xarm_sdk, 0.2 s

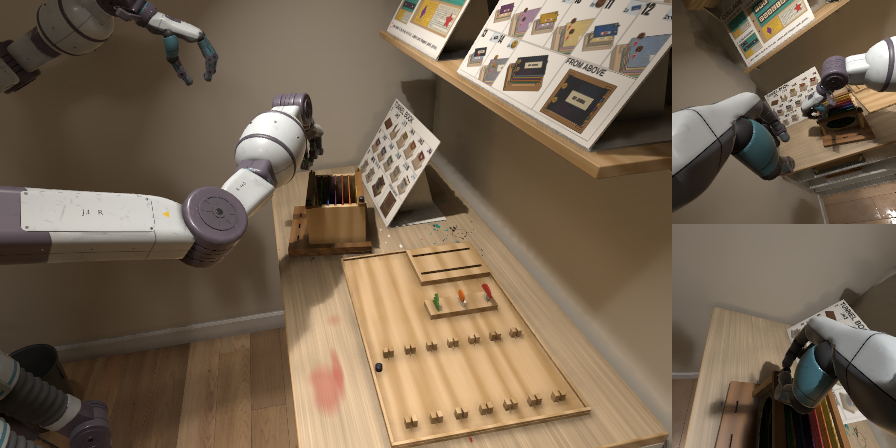R 843 269 185, 4 5 -100, 72 69 6, 1, tips 25 42 133, 27 71 135, 9 56 78. L 588 395 462, 11 -1 -99, -99 11 -11, 30, tips 21 -33 153, 30 -83 155, 6 -83 155. Base. Camera 407 -855 746, 34 77 -54, 90 -44 -5
right.set_servo_cartesian([842.5, 268.6, 185.3, 176.5, -0.4, 133.7])
right.set_gripper_position(8)
right.move_thumb(24.5, 42.0, 132.7)
right.move_index(27.5, 71.1, 134.9)
right.move_middle(8.6, 56.0, 78.4)
left.set_servo_cartesian([587.8, 394.8, 462.1, -173.7, 0.3, -96.5])
left.set_gripper_position(212)
left.move_thumb(21.2, -32.8, 153.4)
left.move_index(29.6, -82.8, 155.0)
left.move_middle(5.8, -83.0, 154.7)
base.move(0.0, 0.0, 0.0)

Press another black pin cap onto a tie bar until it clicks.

right.set_servo_cartesian([843.9, 271.5, 174.3, 176.2, -0.2, 133.0])
right.set_gripper_position(2)
right.move_thumb(26.3, 51.9, 128.6)
right.move_index(29.1, 61.2, 129.9)
right.move_middle(8.6, 55.2, 79.0)
left.set_servo_cartesian([588.0, 393.2, 462.4, -173.6, 0.2, -96.5])
left.set_gripper_position(213)
left.move_thumb(21.4, -33.1, 153.5)
base.move(-0.1, 0.0, 0.0)
